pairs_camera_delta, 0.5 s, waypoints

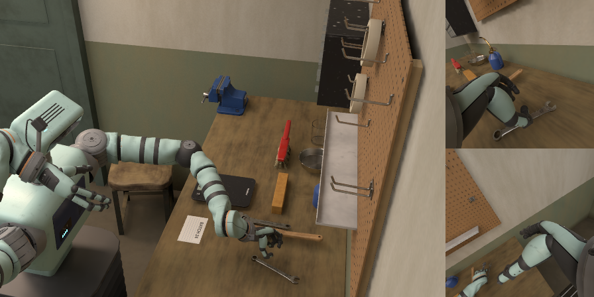R -261 76 1024, 67 10 73, 50 67 -55, 81, tips 13 -10 103, 18 89 104, 3 90 105. L 163 319 1510, 46 86 22, -62 49 -62, 17, tips 13 -18 90, 14 -61 91, 5 -36 63. Camera 1209, 0 -82 -57

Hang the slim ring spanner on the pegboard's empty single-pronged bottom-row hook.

R: position x=-1 y=+1 z=+0 | L: position x=+1 y=+43 z=+39 rotation rx=-1.5 ry=-1.1 rz=-2.3 grip=+1 thumb thumb_x=+0 thumb_y=+0 thumb_z=+0 index index_x=+0 index_y=+0 index_z=+0 middle middle_x=+0 middle_y=+0 middle_z=+0
